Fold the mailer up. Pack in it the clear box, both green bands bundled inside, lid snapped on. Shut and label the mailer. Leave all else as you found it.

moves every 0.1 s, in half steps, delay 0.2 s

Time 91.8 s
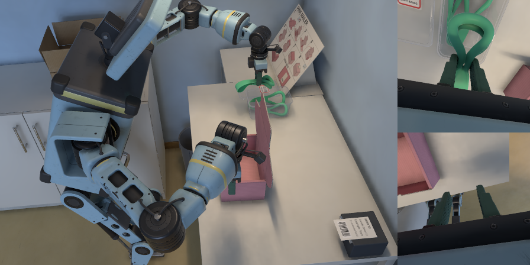C544 R515740437500600500503500400044e470697375 L551754589500600500507500400023e483686622

L570518501500502500500
L577536499
L565550500501502498500
L539568503
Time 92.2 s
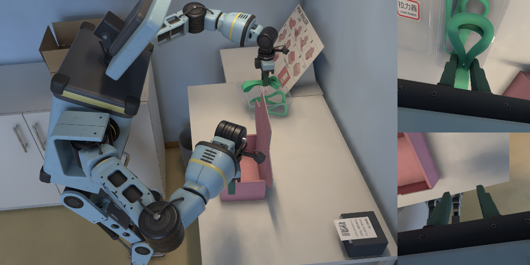C544 R514740438500600500503500400044e470697375 L560757590499600500506500400023e488688616

L514582502e516540473
L502590501e510540480
L500588500e507544481
L500574500e505542483
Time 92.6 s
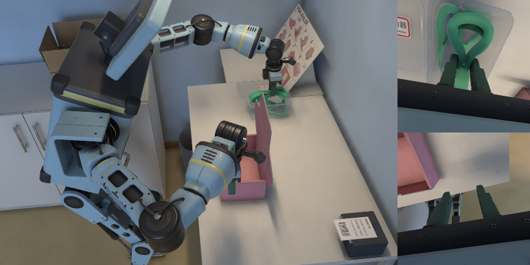C544 R515740438500600500503500400044e470697375 L567772590500600500506500400023e494696606

L500556500500502500527e505532483
L502528501
hold
hold
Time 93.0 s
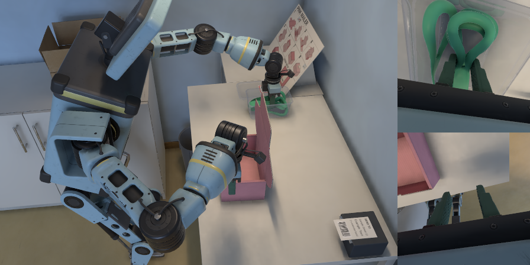C544 R515740438500600500503500400044e470697375 L567787590500600500506500400042e496706601

hold
L500496500
L500494500
hold
